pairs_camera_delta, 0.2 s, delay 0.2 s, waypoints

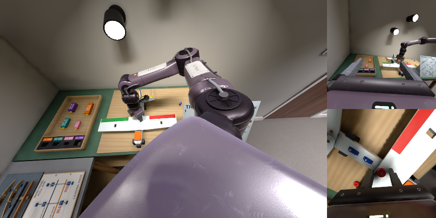R -166 57 730, 0 57 82, 68 60 -42, 43. L -554 313 176, 14 -77 62, 99 5 -16, 110. Base. Head -53 55. Camera 728, 0 -57 -82

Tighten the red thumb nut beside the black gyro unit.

R: position x=+0 y=-8 z=-10 rotation rx=+0.0 ry=-0.4 rz=+0.0 grip=+1 | L: position x=+0 y=+0 z=+0 rotation rx=+0.0 ry=-0.1 rz=+0.0 | base forward=-1 left=-1 turn_left=+0.0
